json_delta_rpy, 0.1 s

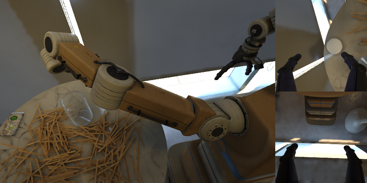R 284 13 167, 0 0 -100, 0 100 0, 126, tips 0 -74 146, 0 74 147. L 404 613 190, 48 -38 -79, -78 23 -58, 113, tips 0 65 146, 0 -65 146. Camera -140 518 728, 59 -10 -80, -19 -98 -1

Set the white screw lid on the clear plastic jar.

{"left": {"position": {"x": 4.5, "y": -4.3, "z": -14.4}, "rotation": {"roll": -0.9, "pitch": 5.6, "yaw": 5.8}}}
